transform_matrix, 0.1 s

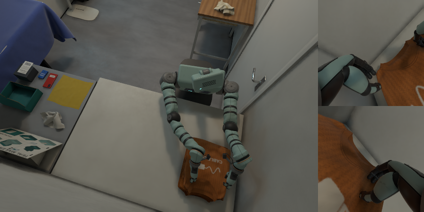R 783 26 80, 8 0 -100, 100 0 8, 32, tips 13 17 104, 18 62 105, 3 62 105. L 788 197 179, 6 -1 -100, -99 14 -6, 20, tips 13 -23 104, 18 -55 105, 3 -56 106. Base. Camera 909 -178 1315, -41 -6 -91, -17 99 1
right matrix: 0.003 0.997 0.078 0.783 1.000 -0.004 0.003 0.026 0.004 0.078 -0.997 0.080; gripper: 0.032; thumb: 0.013 0.017 0.104; index: 0.018 0.062 0.105; middle: 0.003 0.062 0.105
left matrix: -0.139 -0.989 0.056 0.788 -0.990 0.138 -0.012 0.197 0.004 -0.057 -0.998 0.179; gripper: 0.020; thumb: 0.013 -0.023 0.104; index: 0.018 -0.055 0.105; middle: 0.003 -0.056 0.106
base: 0.000 0.000 0.000

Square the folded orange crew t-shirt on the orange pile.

right matrix: 0.003 0.997 0.079 0.784 1.000 -0.003 0.003 0.025 0.003 0.079 -0.997 0.087; gripper: 0.034; thumb: 0.012 0.015 0.104; index: 0.018 0.061 0.105
left matrix: -0.139 -0.989 0.056 0.789 -0.990 0.138 -0.011 0.197 0.003 -0.057 -0.998 0.179; gripper: 0.021
